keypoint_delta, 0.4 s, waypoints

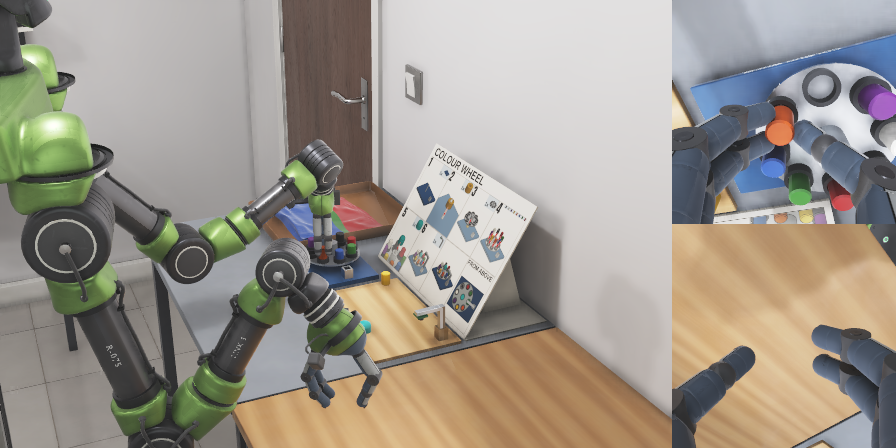R -6 829 1223, 8 100 4, -94 7 32, 40, tips 0 -29 145, 12 27 146, -12 28 147. L -50 903 1929, 1 100 -3, -4 3 100, 11, tips 0 14 146, 12 -15 147, -12 -13 147. Base. Camera 972, -1 40 92, 100 2 0

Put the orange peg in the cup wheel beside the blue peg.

R500500500496500501504500499t500500500i500499500m500500500 L500506500500499489499500510t500494498i500506498m500504498 B500500500
